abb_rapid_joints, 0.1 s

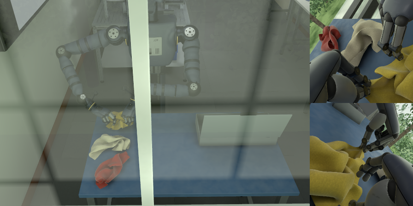R joints 38 74 -83 103 154 -26 -110, 387 -249 34, 12 32 -94, 34 88 34, 44, tips 15 17 124, 24 76 125, 7 76 125, -10 41 66, -21 39 59. L joints 50 7 -87 100 18 -75 62, 417 -132 63, 0 0 -100, -85 52 0, 0, tips 15 -37 125, 24 -47 125, 5 -45 124, -10 -43 56, -22 -42 51. Torso joints 762. Base. Camera 1815 107 1272, -80 -4 -60, -4 100 -2
T_ROB_R: MoveAbsJ [38.4,74.2,-83.3,102.7,154.0,-26.4,-109.8], vmax, fine, tool0;
T_ROB_R: g_MoveTo 44.3;
T_ROB_R: Set_thumb [15.3,16.7,124.0];
T_ROB_R: Set_index [23.8,76.0,125.1];
T_ROB_R: Set_middle [6.5,76.1,125.0];
T_ROB_R: Set_ring [-9.7,40.6,66.3];
T_ROB_R: Set_little [-21.2,39.4,59.3];
T_ROB_L: MoveAbsJ [49.8,7.0,-87.3,99.7,17.9,-75.1,62.3], vmax, fine, tool0;
T_ROB_L: g_MoveTo 0.0;
T_ROB_L: Set_thumb [15.0,-36.8,125.4];
T_ROB_L: Set_index [23.7,-47.1,124.5];
T_ROB_L: Set_middle [5.4,-44.8,124.4];
T_ROB_L: Set_ring [-10.3,-43.1,55.7];
T_ROB_L: Set_little [-21.9,-41.7,50.7];
Set_torso [762.1];
Set_base [0.0,0.0,0.0];

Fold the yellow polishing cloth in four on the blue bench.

T_ROB_R: MoveAbsJ [33.8,73.2,-78.6,101.5,151.8,-27.0,-108.9], vmax, fine, tool0;
T_ROB_R: g_MoveTo 44.2;
T_ROB_R: Set_thumb [15.5,17.0,124.0];
T_ROB_R: Set_index [23.6,76.5,125.1];
T_ROB_R: Set_middle [6.5,76.1,124.9];
T_ROB_R: Set_ring [-9.7,40.7,65.9];
T_ROB_R: Set_little [-21.0,39.5,58.9];
T_ROB_L: MoveAbsJ [49.7,7.0,-87.4,99.7,17.8,-75.1,62.4], vmax, fine, tool0;
T_ROB_L: Set_thumb [18.7,-69.6,110.5];
T_ROB_L: Set_index [19.2,-34.5,118.7];
T_ROB_L: Set_middle [4.6,-33.1,117.0];
T_ROB_L: Set_ring [-10.6,-42.7,55.8];
T_ROB_L: Set_little [-21.4,-41.5,51.0];
Set_torso [762.9];
